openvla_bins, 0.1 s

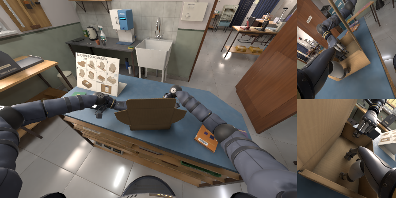R 54 122 680, -1 81 59, -100 2 -5, 52, tips 15 13 124, 24 80 125, 6 81 125, -10 40 66, -21 39 60. L -112 114 644, 30 66 68, -95 24 19, 8, tips 14 -37 123, 23 -59 124, 6 -59 124, -10 -43 56, -22 -42 51. Base. Head 0 46. Camera 590, 0 -70 -72

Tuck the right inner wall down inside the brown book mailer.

128 128 128 128 128 128 142 128 128 128 128 128 128 128 128 128 128 128 128 128 128 128 128 128 128 128 136 121 0 128 128 128 128 128 128 128 128 128 128 128 128 128 128 128 128 128 128 128 128
